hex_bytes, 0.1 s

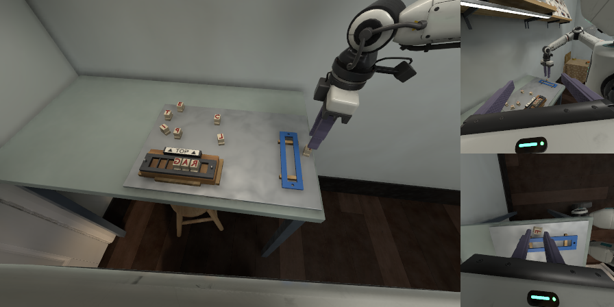R 223 372 324, 0 100 0, -33 0 -94, 34. L -280 95 125, 84 18 51, 52 -6 -85, 128. Base. Camera 443, 0 80 59, 100 0 0

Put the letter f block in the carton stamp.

80180580C800800800BC9800800800800800800000800800800
